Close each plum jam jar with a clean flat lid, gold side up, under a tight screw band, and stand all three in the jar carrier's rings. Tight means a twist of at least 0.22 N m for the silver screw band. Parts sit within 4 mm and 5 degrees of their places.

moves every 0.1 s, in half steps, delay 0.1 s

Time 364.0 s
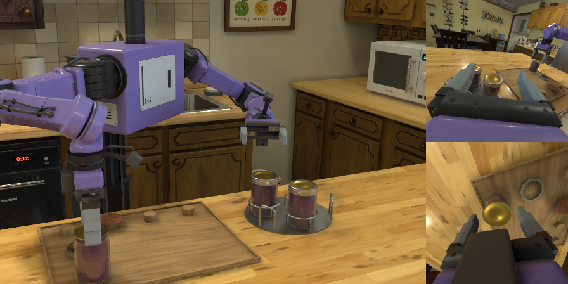C517 R439612471500600500470500595088e376559526 L532594573496500400400500504094e533594712

R492458522500474500500
R474456561500458500500
R455470601500448500500
R443506628500440502500
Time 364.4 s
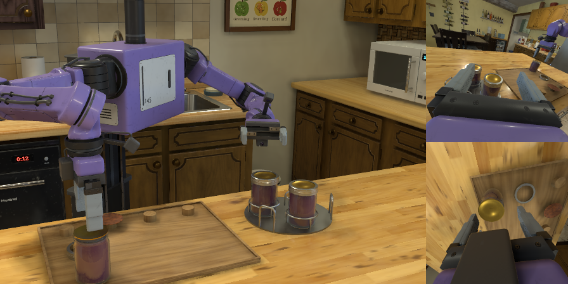C517 R437606477500600499454501589088e373559528 L532595573496500400400500504094e533594712

R444542623502438502500e418500579
R462588588502438502500
R481616544502440502500
R496610515502448500500
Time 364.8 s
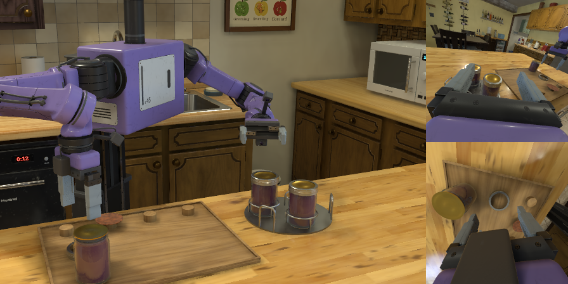C517 R428614496500600499425501566088e359560541 L531594574496500400400500504094e533594712

R500582502502460500500
R500544502502476500500
R498518502
hold
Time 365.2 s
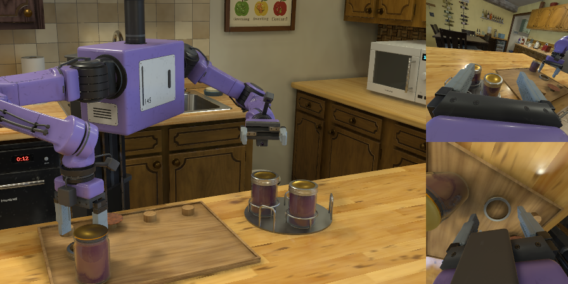C517 R428628496500600500412500548088e359561542 L532594573496500400400500504094e533594712

R500500500
hold
hold
R500500500
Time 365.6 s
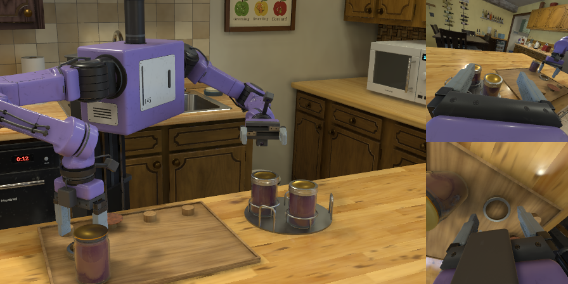C517 R428628496500600500412500547088e359561542 L532594573496500400400500504094e533594712

R500502500
R500518500
R500536500
R500544500
R502540500
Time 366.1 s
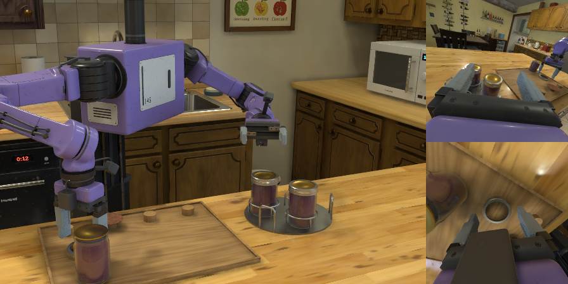C517 R428632496500600500412500547088e359562541 L532594573496500400400500504094e533594712

R500526500
hold
hold
hold
